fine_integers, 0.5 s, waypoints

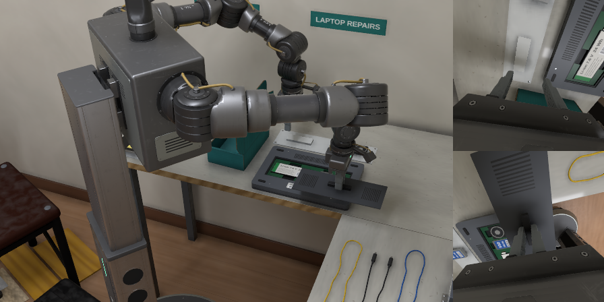R 517 -207 100, 0 0 -100, -77 -64 0, 13. L 573 152 94, 0 0 -100, -77 -63 0, 61. Camera -326 -1263 1219, 33 73 -60, 89 -45 -5
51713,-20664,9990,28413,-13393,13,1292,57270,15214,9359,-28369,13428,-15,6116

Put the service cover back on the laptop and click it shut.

51847,-8370,8076,28431,-13396,23,0,57251,15176,9375,-28368,13436,-6,6116
